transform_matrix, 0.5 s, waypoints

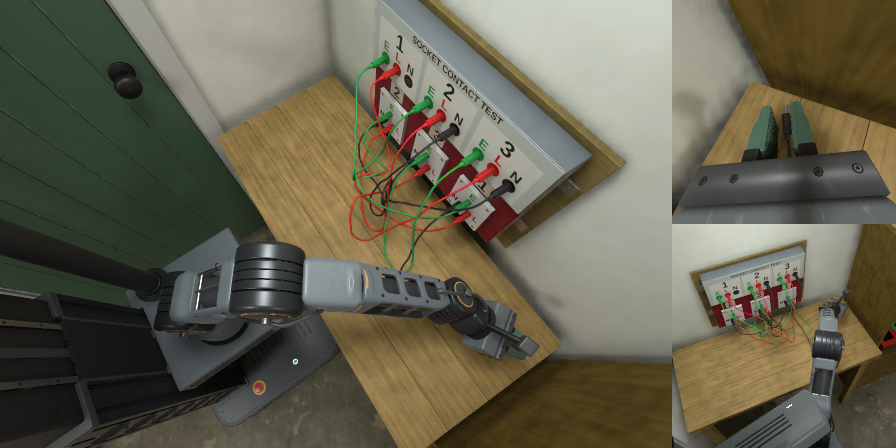R 552 -435 823, 41 -76 -50, -88 -47 0, 19. Base. Camera 294 -270 1541, 15 33 -93, 82 -56 -7
matrix: 0.234 -0.883 0.406 0.552 -0.443 -0.469 -0.765 -0.435 0.866 -0.001 -0.501 0.823; gripper: 0.019
base: 0.000 0.000 0.000

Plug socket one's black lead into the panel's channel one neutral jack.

matrix: 0.226 -0.893 0.389 0.559 -0.449 -0.450 -0.772 -0.439 0.865 0.000 -0.503 0.780; gripper: 0.022
